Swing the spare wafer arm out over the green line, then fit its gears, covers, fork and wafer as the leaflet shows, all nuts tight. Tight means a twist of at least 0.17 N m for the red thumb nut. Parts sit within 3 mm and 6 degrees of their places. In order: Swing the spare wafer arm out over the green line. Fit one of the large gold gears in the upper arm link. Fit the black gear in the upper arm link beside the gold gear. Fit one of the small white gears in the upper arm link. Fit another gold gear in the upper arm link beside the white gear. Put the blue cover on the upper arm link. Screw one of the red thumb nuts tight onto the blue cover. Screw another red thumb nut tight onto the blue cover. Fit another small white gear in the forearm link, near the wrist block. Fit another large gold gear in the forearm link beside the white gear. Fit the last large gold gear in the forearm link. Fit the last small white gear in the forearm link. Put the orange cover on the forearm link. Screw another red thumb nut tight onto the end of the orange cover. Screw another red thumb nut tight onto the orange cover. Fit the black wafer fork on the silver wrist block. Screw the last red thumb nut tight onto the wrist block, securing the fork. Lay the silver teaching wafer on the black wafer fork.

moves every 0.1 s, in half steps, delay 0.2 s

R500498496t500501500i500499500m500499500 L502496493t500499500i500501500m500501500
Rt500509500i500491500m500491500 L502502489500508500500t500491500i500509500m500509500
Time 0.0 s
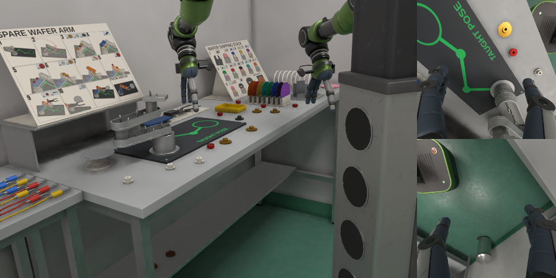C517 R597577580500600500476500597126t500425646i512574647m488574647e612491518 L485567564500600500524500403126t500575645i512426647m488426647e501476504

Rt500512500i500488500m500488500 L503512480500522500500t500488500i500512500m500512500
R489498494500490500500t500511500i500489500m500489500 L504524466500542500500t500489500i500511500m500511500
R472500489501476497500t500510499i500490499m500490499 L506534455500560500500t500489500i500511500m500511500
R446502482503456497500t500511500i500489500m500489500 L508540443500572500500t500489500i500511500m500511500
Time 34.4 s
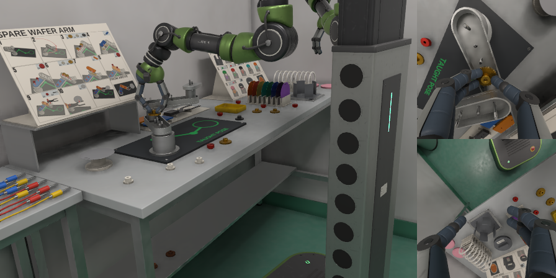C517 R629541676501600501409501459072t500455646i512544647m488544647e621518589 L455569561500600500400500509017t500517645i512485646m488480647e548518518

hold
hold
L502502499t500492497i500507498m500509497
L502506499t500495499i500505499m500505499
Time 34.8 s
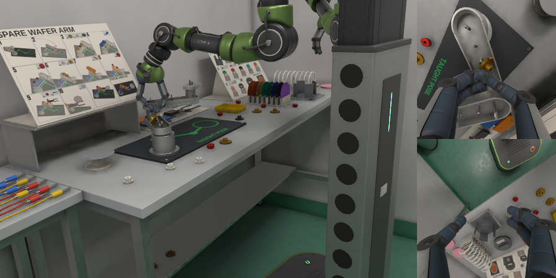C517 R629541676501600501409501459072t500455646i512544647m488544647e621518589 L455569561500600500400500509000t500504640i512494643m488493643e548518518

L503506501t500507506i500497504m500497504
L502504499t500506506i500498504m500497504
Lt500504505i500499503m500499503
Lt500498502i500503501m500503501
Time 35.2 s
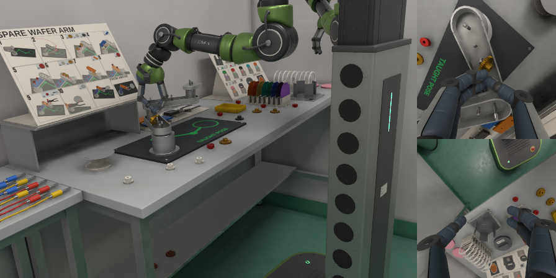C517 R629541676501600501409501459072t500455646i512544647m488544647e621518589 L455570561500600500400500509000t500507644i512492646m488492646e548518518

Lt500507500i500493500m500494500
Lt500516500i500484500m500485500
Lt500520500i500481500m500481500
Li500483500
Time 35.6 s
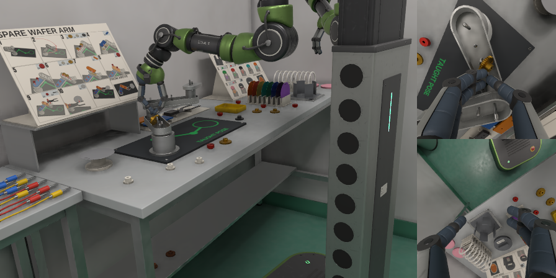C517 R629541676501600501409501459072t500455646i512544647m488544647e621518589 L455570561500600500400500509009t500514646i512488647m488488647e548518518

Li500491500
Li500497500
hold
hold
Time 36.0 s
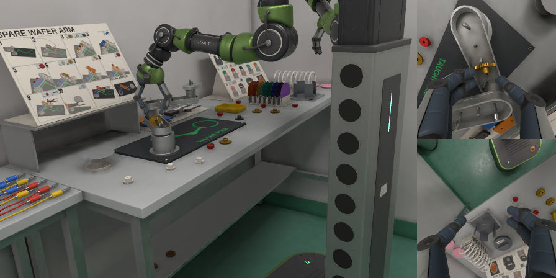C517 R629541676501600501409501459072t500455646i512544647m488544647e621518589 L455570561500600500400500509037t500528646i512473647m488473647e548518518

hold
L502498499
hold
hold
hold
hold
hold
hold
L501498497
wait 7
R479498489501492497500t500506500i500494500m500494500 L502474495
R452498480503484497500t500512500i500488500m500488500 L505446490500498500500
R420500469504474494500t500512500i500488500m500488500 L508426476500488500500
R398500462505468492500t500512500i500488500m500488500 L511424457500476500500
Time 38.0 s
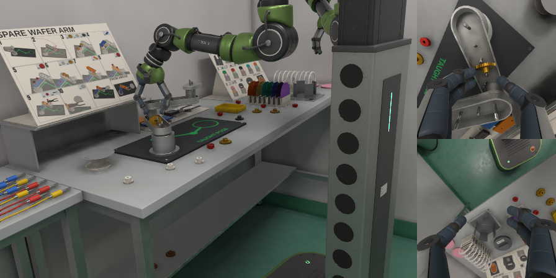C517 R627541676501600501410502457067t500458646i512542647m488541647e622517588 L455568561500600500400500509037t500528646i512473647m488473647e548518518

R387498456505464492500t500512500i500488500m500488500 L517432433500458500500
R381500453505462492500t500512500i500488500m500488500 L522444412500442500500
R380500454508460493500t500507498i500495499m500495499 L526454400500430500500
R380500454508458493500t500503500i500497500m500497500 L527460396500424500500
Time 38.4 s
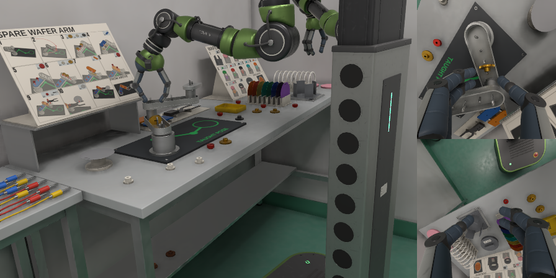C517 R611541670506600504419507442036t500473646i512527647m488526647e628517584 L456557554500600500400500494037t500528646i512473647m488473647e551518517

R382500455509460495500t500505499i500496499m500496499 L526464394500422500500
R387498457507462495500t500512496i500490497m500490497 L525466392499420498500
R402500462505468496500t500502500i500498500m500498500 L525468392497420499500
R420500469505472496500t500497501 L525470392497422499500
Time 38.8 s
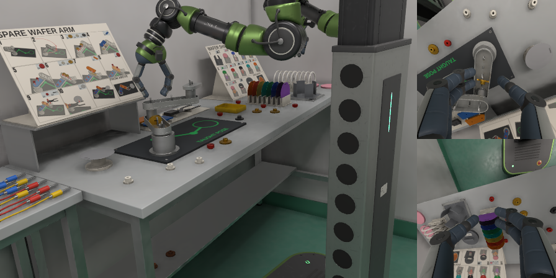C517 R593541663509599511434514426023t500480645i512521646m488520646e633517587 L460550538500600501410500455037t500528646i512473647m488473647e555517517

R439500476504480499500m500504502 L525472398497426499500
R457500482502484499500t500496501 L523474408498434501500
R475498490 L520478424497446499500
L516482440497458499500
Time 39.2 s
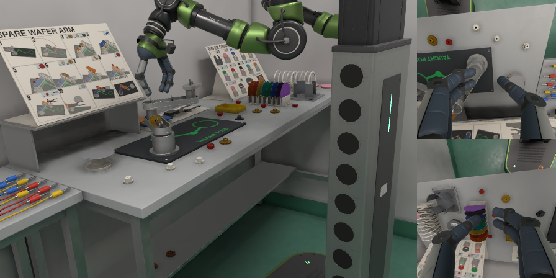C517 R580541659510598515446518418022t500480645i512519646m488519646e633517591 L464546522500600501436501423037t500528646i512473647m488473647e556517519

L511488457499468498500
L509490469500476500500
L505494481
hold
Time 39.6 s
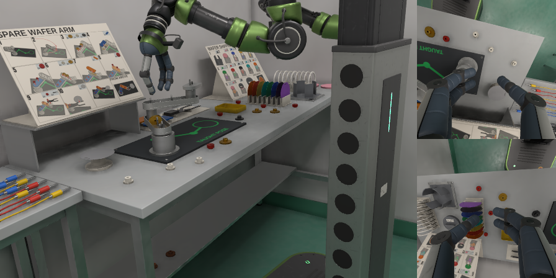C517 R578541658510598515448518416024t500479645i512519646m488520647e632517592 L466543512500600500456500410037t500528646i512473647m488473647e554517520

hold
hold
hold
B499503502
B494512506
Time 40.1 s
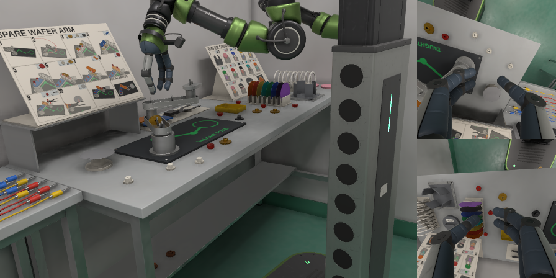C517 R578541658510598515448518416024t500479645i512519646m488520647e632517592 L467542511500600501460500408037t500528646i512473647m488473647e554517521

B488524512
B481536519
R495494482 B476546524
B473552528
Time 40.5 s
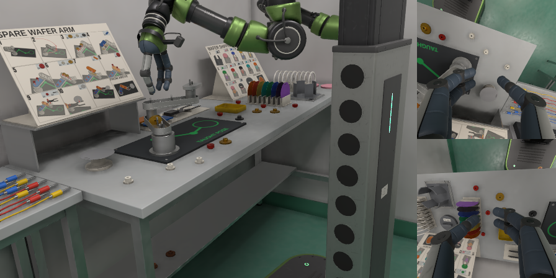C517 R573541652509599515450517415024t500479645i512519646m488520647e628517583 L466542502500600500462499407037t500528646i512473647m488473647e552517510

B472555529
B472554529
B474550526
B478542523
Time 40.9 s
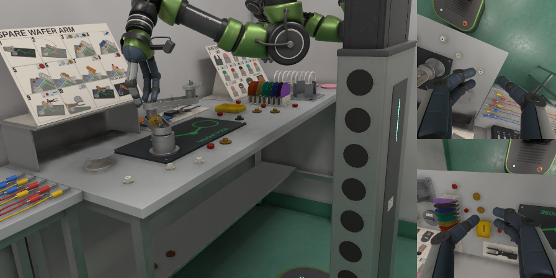C517 R556540623508598516457518411024t500479645i512519646m488520647e617517561 L462543465500600501470501405037t500528646i512473647m488473647e548517481

B484532517
B490520511
hold
hold
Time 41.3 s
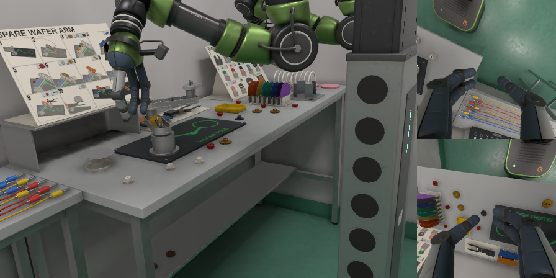C517 R546540602507598517463518409024t500479645i512519646m488520647e611517547 L462543439500600501476501403037t500528646i512473647m488473647e547517463

hold
hold
hold
hold
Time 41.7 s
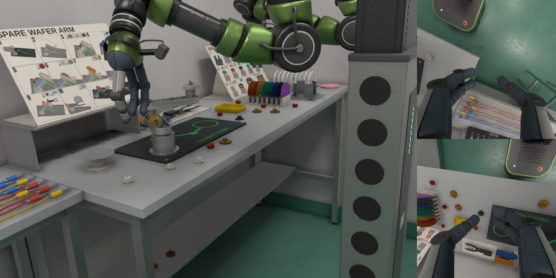C517 R546541603507598516463518409024t500479645i512519646m488520647e611517547 L462542440500600500476500403037t500528646i512473647m488473647e547517463

hold
hold
hold
hold
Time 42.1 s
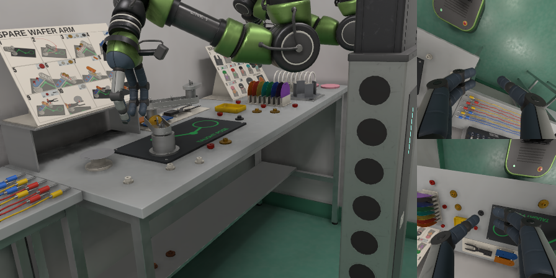C517 R546540602507598517463518409024t500479645i512519646m488520647e611517547 L462543438500600501476501403037t500528646i512473647m488473647e547517463

hold
hold
hold
R499500496
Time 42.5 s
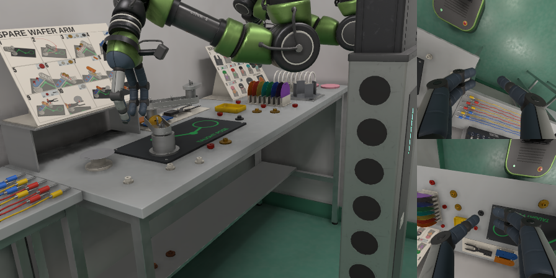C517 R546541603507598517463518409024t500479645i512519646m488520647e611517547 L462542439500600500476500403037t500528646i512473647m488473647e546517463

R482502486502494499500
R459508471504488499500
R429514450507480497500
R404520434509476496500
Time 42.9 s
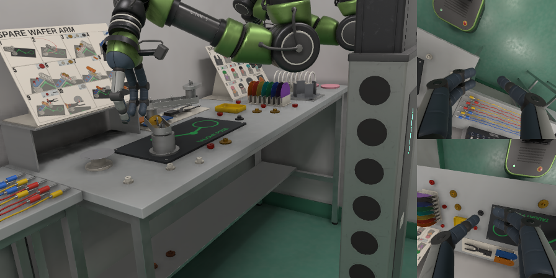C517 R544541602507598517464518408024t500479645i512519646m488520647e610517548 L462542438500600500476500403037t500528646i512473647m488473647e547517463

R386522421512470498500
R377524414512468498500
R375524413513466499500
R374526411513466499500
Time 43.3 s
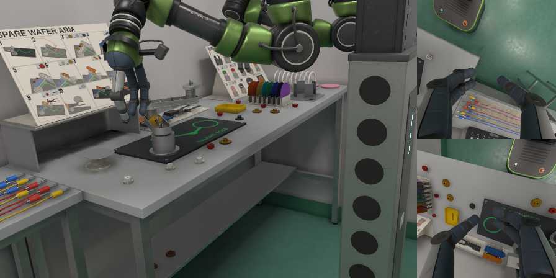C517 R529544592506597524477525406024t500479645i512519646m488520647e603518552 L462542439500600500476500403037t500528646i512473647m488473647e547517463

R375526413513466499500
R375528413513468501500
R372530416513466501500
R371532421513466501500
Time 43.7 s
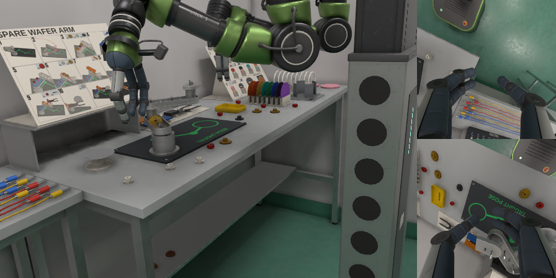C517 R509548578503595532495532405024t500479645i512519646m488520647e589518551 L462542439500600500476500403037t500528646i512473647m488473647e547517463

R369536426512466504500
R371540432512466504500
R371544438512468504500
R375544443510468505500
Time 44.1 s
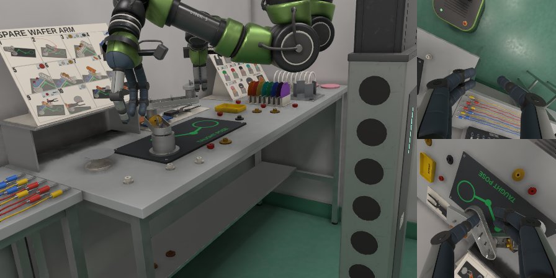C517 R488554566496592539512540409024t500479645i512519646m488520647e575515547 L462543438500600500476500403037t500528646i512473647m488473647e547517463

R390542452508472505500
R406536461508474505500
R427530472506480504500
R445522480503484503500
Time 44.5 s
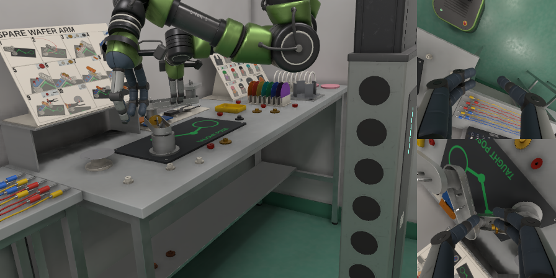C517 R469561557488589544526546415024t500479645i512519646m488520647e561510541 L462543438500600500476500403037t500528646i512473647m488473647e547517463

R465516486
R477510491501494502500
R488504496501496502500
R493500498
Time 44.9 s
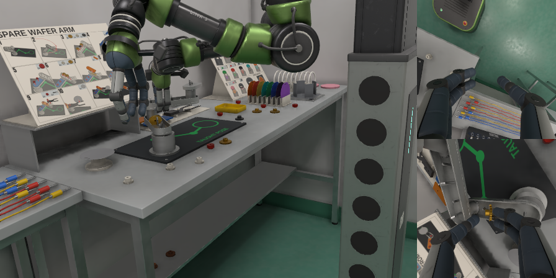C517 R459564553483588545532548418024t500479645i512519646m488520647e555507539 L462543438500600500476500403037t500528646i512473647m488473647e547517463

hold
hold
R503500501
hold
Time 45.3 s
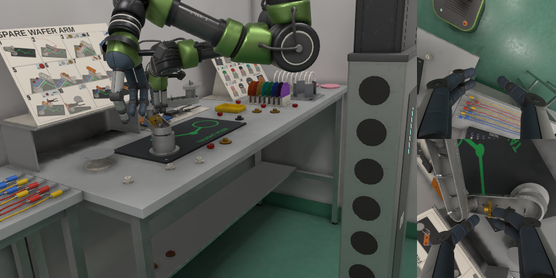C517 R458565553482588545533548419024t500479645i512519646m488520647e555507539 L462543438500600500476500403037t500528646i512473647m488473647e547517463

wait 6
R505498502
hold
hold
R503498501
hold
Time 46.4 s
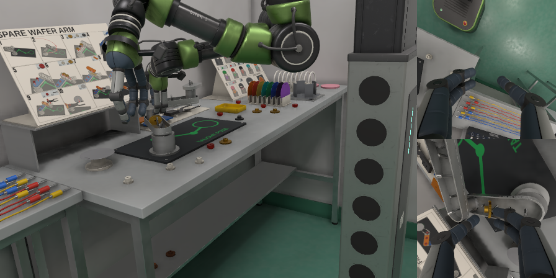C517 R458565553482588545533548419024t500479645i512519646m488520647e555507539 L462543438500600500476500403037t500528646i512473647m488473647e547517463

hold
R503500501
R501504502
R501508504
R500510504
R500510506
R500510506
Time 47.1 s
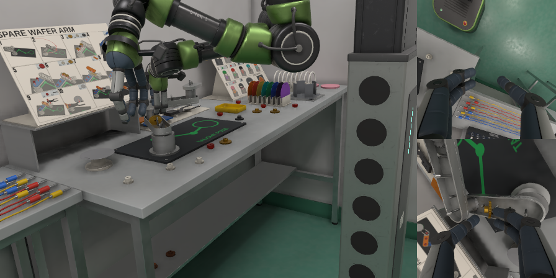C517 R458566554482588545533548419024t500479645i512519646m488520647e554507539 L462543438500600500476500403037t500528646i512473647m488473647e547517463

R500512506501498502500
R500512506
R500512506
R500512506500500500500
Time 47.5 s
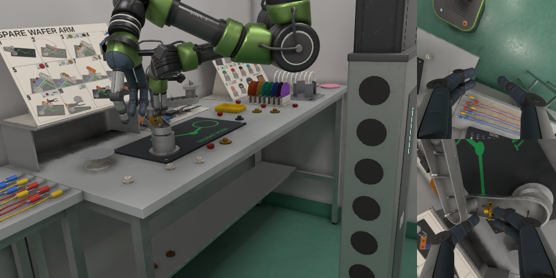C517 R457568555481587545533549419024t500479645i512519646m488520647e554506539 L462543438500600500476500403037t500528646i512473647m488473647e547517463

R500510506
R500510506
R500510506
R500510506
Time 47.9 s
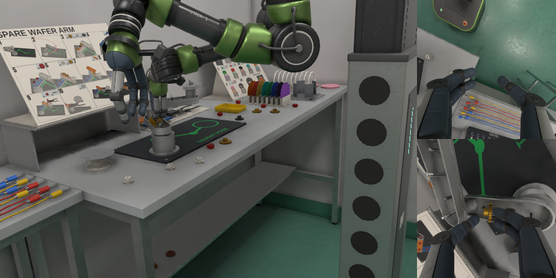C517 R457570555481587545533549419024t500479645i512519646m488520647e553506539 L462543438500600500476500403037t500528646i512473647m488473647e547517463

R501510508
R501510508
R501510508
R500510506
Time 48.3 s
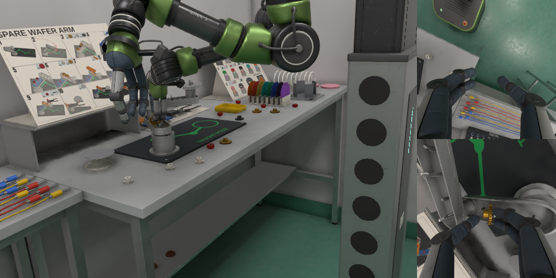C517 R457572557481587545533549419024t500479645i512519646m488520647e552505539 L462543438500600500476500403037t500528646i512473647m488473647e547517463

R500512506
R500512506
R500508506
hold
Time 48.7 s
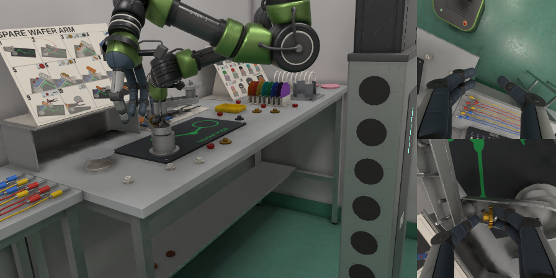C517 R456574558481587545533549419024t500479645i512519646m488520647e551505539 L462543438500600500476500403037t500528646i512473647m488473647e547517463

hold
hold
Rt500504500i500496500m500495500
hold
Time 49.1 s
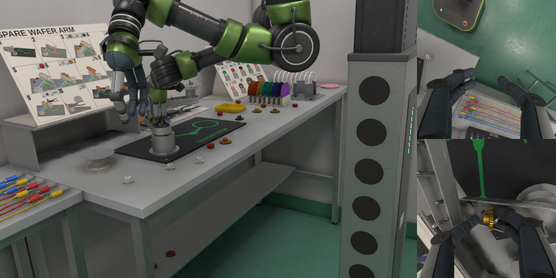C517 R456575558481587545533549419024t500479645i512519646m488520647e551505540 L462543438500600500476500403037t500528646i512473647m488473647e547517463

Rt500504500i500495500m500494500
R502498499t500504500i500495500m500494500
Rt500504500i500495500m500494500
Rt500504500i500495500m500494500
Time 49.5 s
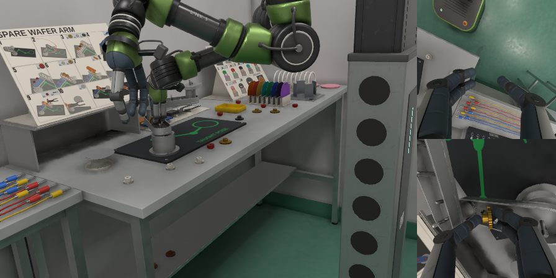C517 R456575558481587545533549419014t500483645i512515647m488514647e551505540 L462543438500600500476500403037t500528646i512473647m488473647e547517463

Rt500503499i500498499m500497499
Rt500507497i500495498m500494497
Rt500512494i500491496m500491495
Rt500512494m500490495
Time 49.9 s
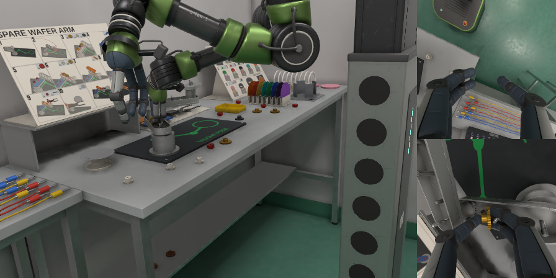C517 R456575558481587545533549419012t500485646i512514647m488512647e551504540 L462543438500600500476500403037t500528646i512473647m488473647e547517463

Rt500512495i500489496m500489495
hold
Rt500511496
Rm500488496
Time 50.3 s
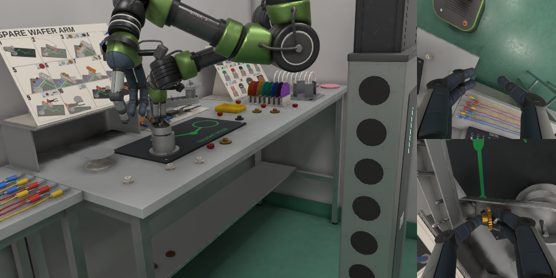C517 R456575558481587545533549419010t500486644i512513647m488512647e551504540 L462543438500600500476500403037t500528646i512473647m488473647e547517463

hold
R502494499
R504490499
R505486496
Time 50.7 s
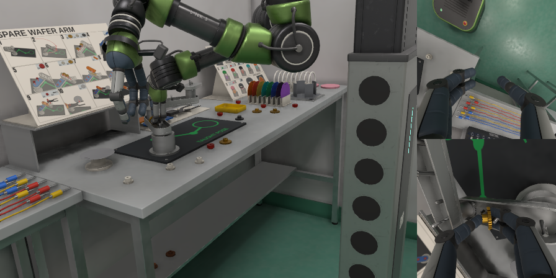C517 R456575558481587545533549419010t500486644i512513647m488512647e551504540 L462543438500600500476500403037t500528646i512473647m488473647e547517463

R505486496
R506486493
R506484493
R506484493
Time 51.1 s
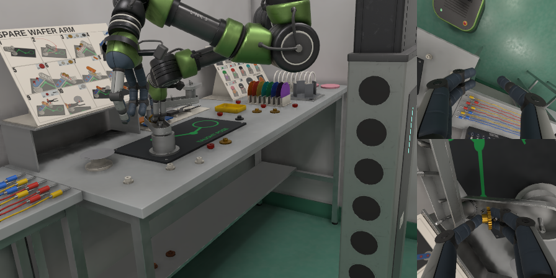C517 R456573557481587545533549419010t500486645i512513647m488512647e552505540 L462543438500600500476500403037t500528646i512473647m488473647e547517463

R505482492
R506474489
R510468486
R511466485
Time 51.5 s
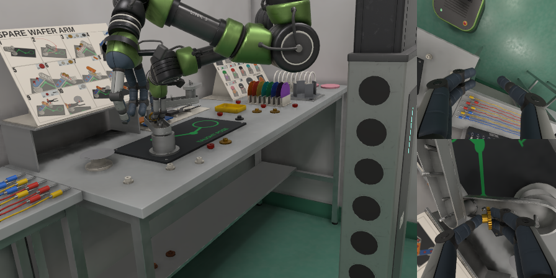C517 R457570556481587545533549419010t500486645i512513647m488512647e553506539 L462543438500600500476500403037t500528646i512473647m488473647e547517463

R510470486
R508478488
hold
R503492497
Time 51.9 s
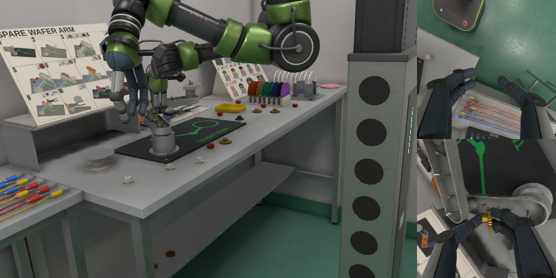C517 R458566554481587545533549419010t500486645i512513647m488512647e555507539 L462543438500600500476500403037t500528646i512473647m488473647e547517463

hold
hold
hold
hold
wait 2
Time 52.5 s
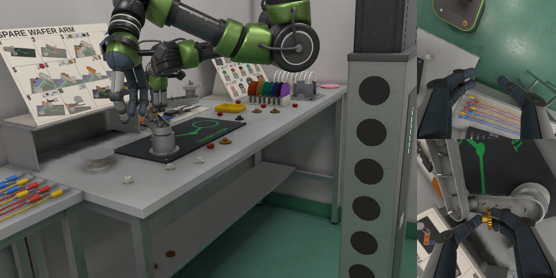C517 R458565553481587545533549419010t500486645i512513647m488512647e555507539 L462543438500600500476500403037t500528646i512473647m488473647e547517463

R521494505502502499500
R544490509503504501500
R583490520503510501500
R615494533505514502500
R637506546505516502500
R648516557507518502500
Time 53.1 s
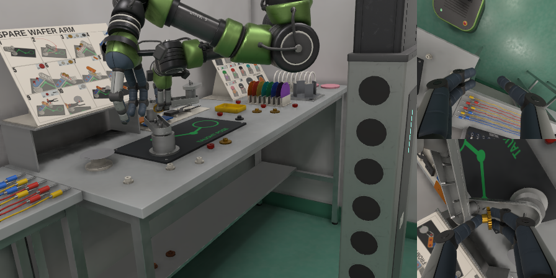C517 R465564555482587546530550419010t500486645i512513647m488512647e564511541 L462543438500600500476500403037t500528646i512473647m488473647e547517463

R647526566507518502500
R646532573507520502500
R641536579506520500500
R638540582506520500500
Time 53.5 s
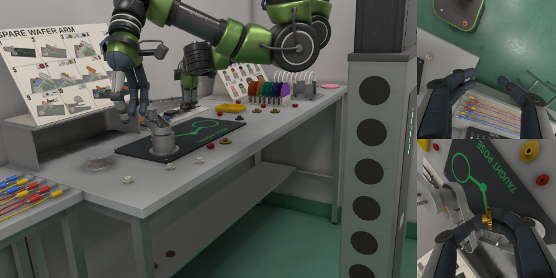C517 R488566564486585551522553418010t500486645i512513647m488512647e583517548 L462542438500600500476500403037t500528646i512473647m488473647e547517463

R635542585506520500500
R634546588507520502500
R632548589507520502500
R630552587507520502500
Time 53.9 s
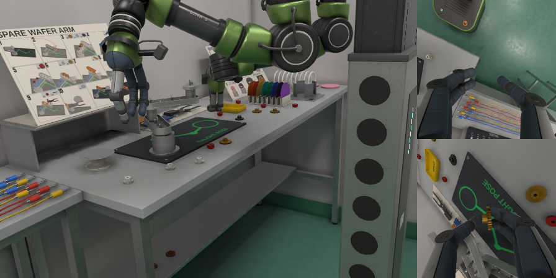C517 R509573577491583554513555418010t500486645i512513647m488512647e600518553 L462543439500600500476500403037t500528646i512473647m488473647e546517463

R621554580506518500500t500510496i500489495m500488494
R607554573506516500500
R583552556506512500500
R562548538506510500500
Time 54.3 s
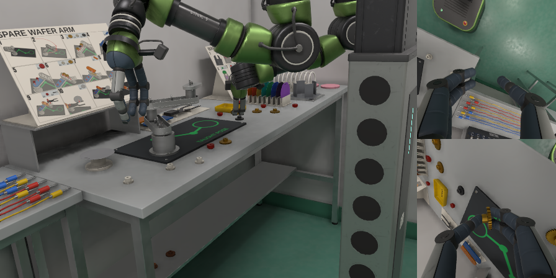C517 R529581591496582558504558418010t500485645i512513646m488512647e613517554 L462542439500600500476500403037t500528646i512473647m488473647e546517463

R536538522
R520528512
R508518505i500490496m500490496
R504512500
